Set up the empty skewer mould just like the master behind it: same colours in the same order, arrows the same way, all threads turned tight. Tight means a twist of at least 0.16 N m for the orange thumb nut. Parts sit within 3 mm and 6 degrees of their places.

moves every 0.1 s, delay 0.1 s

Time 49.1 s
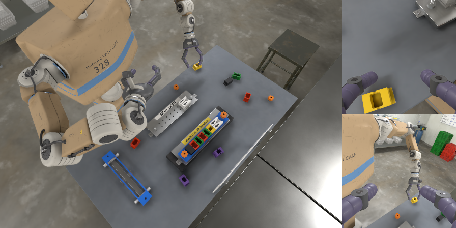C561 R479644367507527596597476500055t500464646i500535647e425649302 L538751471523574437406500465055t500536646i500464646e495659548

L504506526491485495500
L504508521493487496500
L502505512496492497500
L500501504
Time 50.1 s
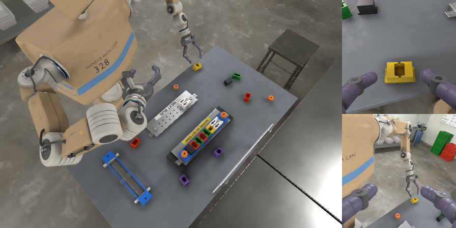C561 R480644367507527596597476500055t500464646i500535647e425649302 L540754482541565436416500446055t500536646i500464646e494660549

hold
hold
hold
L502507495
L505516490
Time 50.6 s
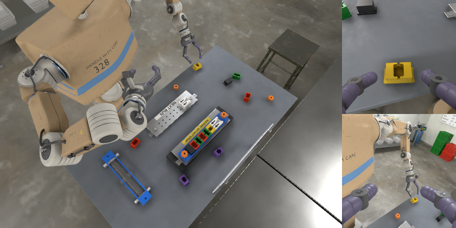C561 R479644367507527596597476500055t500464646i500535647e425649302 L540754481541565436416500446055t500536646i500464646e495661549

L505518490t500493500i500510499
L504515492500499500500t500496500i500505500
L502508495t500496500i500505500
L500504497t500496501i500504501
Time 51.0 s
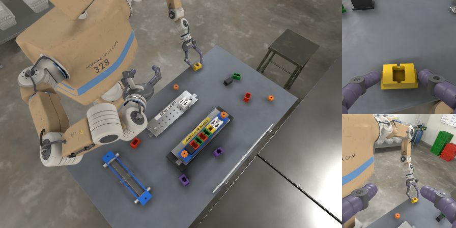C561 R480644367507527596597477500055t500464646i500535647e425649302 L543762477541565436416500446045t500532646i500470646e500667544

hold
Lt500496500i500505500
Lt500494500i500505500
Lt500491497i500513496
L498496499500501500500t500479493i500530488
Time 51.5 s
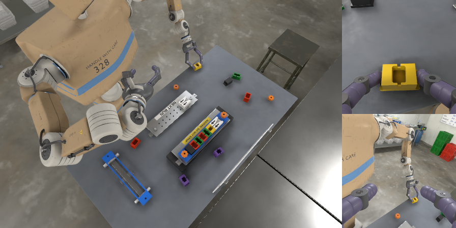C561 R480644367507527596597477500055t500464646i500535647e425649302 L543763477542565436416500445038t500527647i500473647e500667544

L497484494500504500500t500469485i500545475
L495472489500508500500t500468485i500546474
L492469482500513500500t500467485i500546474
L490472476500516500500t500468485
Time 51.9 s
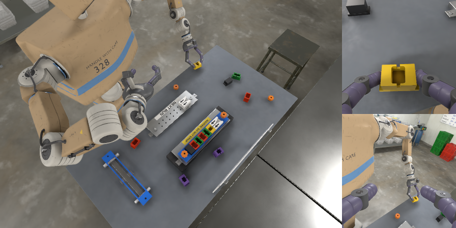C561 R479644367507527596597476500055t500464646i500535647e425649302 L541754472534565432411500455034t500525645i500474646e497662547

L489479470500518500500
L488486465500519500500
L487492463500519500500
L486495463500518500500
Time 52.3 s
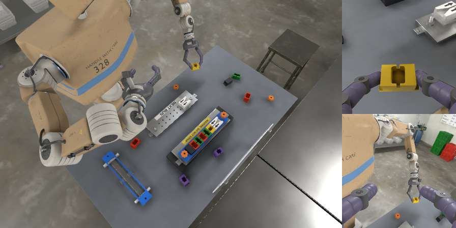C561 R480644367507527596597477500055t500464646i500535647e425649302 L537748461518565426403500477034t500525645i500474646e501663544

L486497463500519500500e526507478
L486498462500519500500
L487498462500518500500
L487499463500518500500
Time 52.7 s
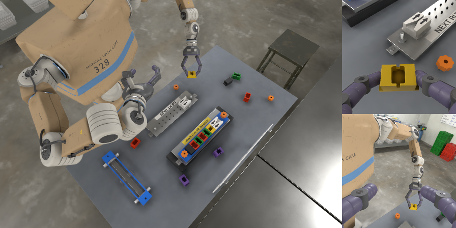C561 R480644367507527596597477500055t500464646i500535647e425649302 L530748443495565424400500507034t500525645i500474646e511666535

L486498462500519500500
L486498462500518500500
L486498462500518500500
L486498462500518500500
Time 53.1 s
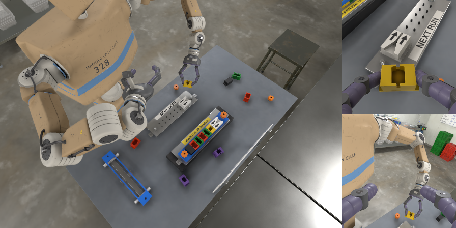C561 R480644367507527596597476500055t500464646i500535647e425649302 L524748427475564428406500533034t500525645i500474646e521669520

L486498462500518500500
L486499462500518500500e518501448
L486501462500518500500e515500443
L487503463500518500500
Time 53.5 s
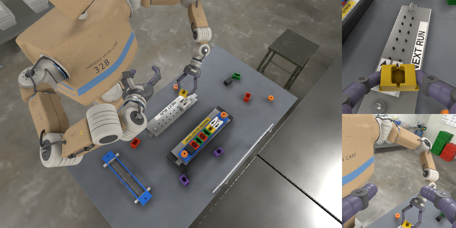C561 R480644367507527596597476500055t500464646i500535647e425649302 L519748413458564436416500555034t500525645i500474646e528670499

L488506469500516500500
L491508478500512499500
L495505489500506499500
L498501497
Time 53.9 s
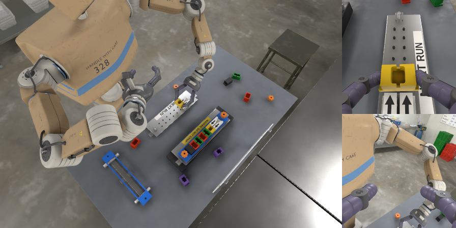C561 R479644367507527596597476500055t500464646i500535647e425649302 L514751401446564446430500571034t500525645i500474646e528672482

L499499501
hold
hold
hold
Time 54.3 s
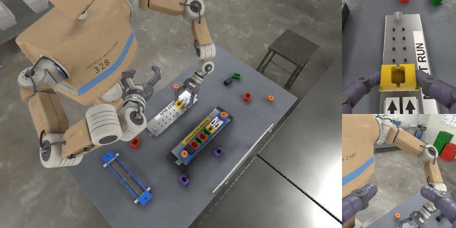C561 R479644367507527596597476500055t500464646i500535647e425649302 L514752401446564446430500571034t500525645i500474646e528672482

L499499502
hold
hold
hold
L499505502
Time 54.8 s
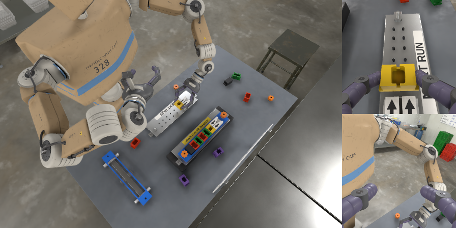C561 R479644367507527596597476500055t500464646i500535647e425649302 L514752401446564446430500571034t500525645i500474646e528672482

L499511502500499499500
L499513502
L500511503
L500508503
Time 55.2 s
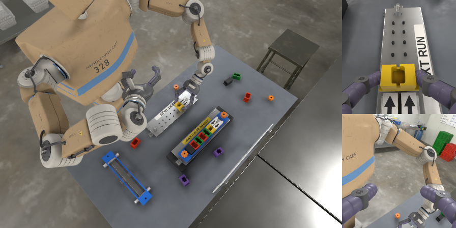C561 R479644367507527596597476500055t500464646i500535647e425649302 L514757402447565446429501570034t500525645i500474646e528675481

L499507502
L499506501
L500505501
hold
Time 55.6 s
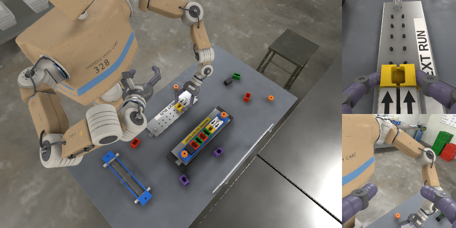C561 R479644367507527596597476500055t500464646i500535647e425649302 L515760402447565446429501570034t500525645i500474646e527677480

hold
hold
L499499501501500500500t500483495i500526491
Lt500499500i500501500
Lt500502500i500498500
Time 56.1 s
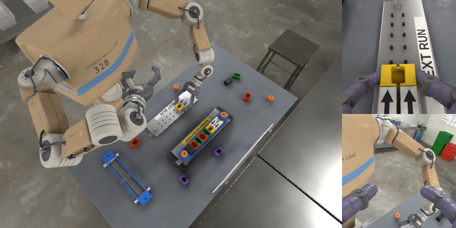C561 R479644367507527596597476500055t500464646i500535647e425649302 L515760402447565446429500570035t500525645i500474646e527677480

Lt500504500i500496500
Lt500507500i500494500
L499497501t500503500i500498500
L500485505500498500500t500506500i500494500
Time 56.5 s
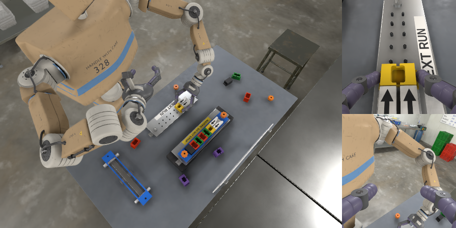C561 R479644367507527596597476500055t500464646i500535647e425649302 L515760402447565446429500570046t500531646i500469646e527677480

L503471511499495500500i500496500
L506462520499491500500t500504500
L509461528500488501500e501477547
L513468537500487501500e496478549
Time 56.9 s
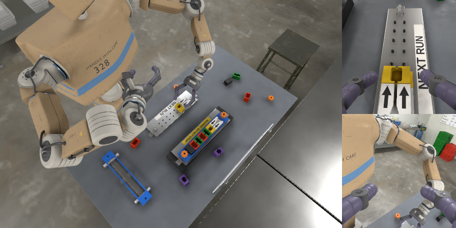C561 R479644367507527596597476500055t500464646i500535647e425649302 L517749408452565441422501563054t500536646i500465646e528669497

L516477542500487501500e489485550
L517484546500487501500e484491549
L517488547499487501500e481492546
L516490544499488500500
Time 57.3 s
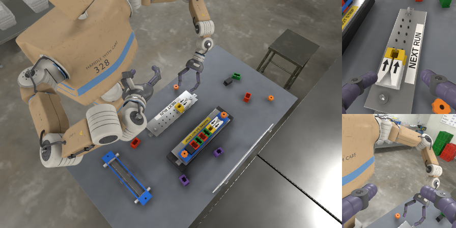C561 R479644367507527596597476500055t500464646i500535647e425649302 L526739428466564431410500544055t500536646i500465646e522664518

L515492541500489500500
L512493533500491500500
L508494523500493500500
L504496513
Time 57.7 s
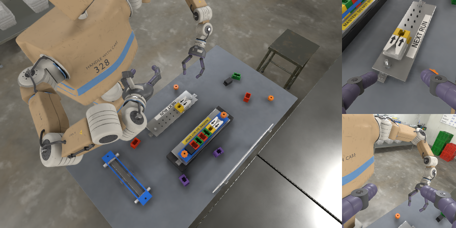C561 R479644367507527596597476500055t500464646i500535647e425649302 L532737441476564427405500532055t500536646i500465646e515662531

hold
hold
hold
hold
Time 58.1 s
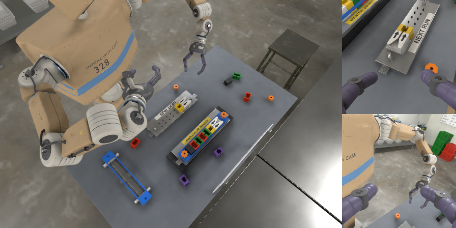C561 R480644367507527596597477500055t500464646i500535647e425649302 L533737443477564427405500530055t500536646i500465646e514661532

hold
hold
L498498499
hold
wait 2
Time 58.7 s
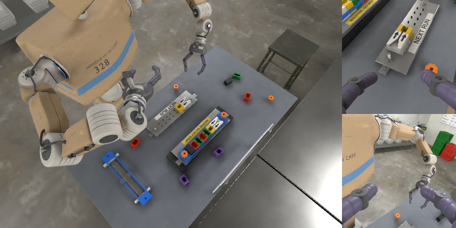C561 R480644367507527596597477500055t500464646i500535647e425649302 L532736443477564427405500530055t500536646i500465646e514661532

B500502497
B499510489
B498521477
B497531466
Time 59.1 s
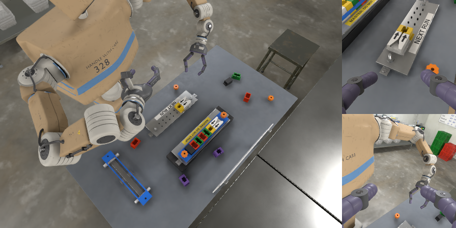C561 R479644369511527596597476495055t500464646i500535647e422649306 L535736442474565428406500535055t500536646i500465646e519661532

B496541455
B496550445
B496554440
B496559435
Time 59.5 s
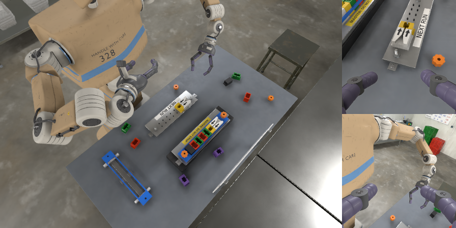C561 R478644378524527593595476482055t500464646i500535647e413649324 L544736443464564433412500547055t500536646i500465646e543661533

B496562431
B496563431
B496559435
B496554440
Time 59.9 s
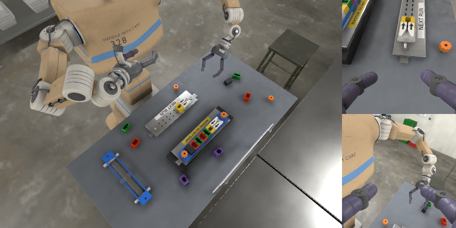C561 R480644390543527586590476463055t500464646i500535647e405649350 L558737441451564441423500564055t500536646i500465646e574661529

B497548446
B497541455
B497533465
B497522476
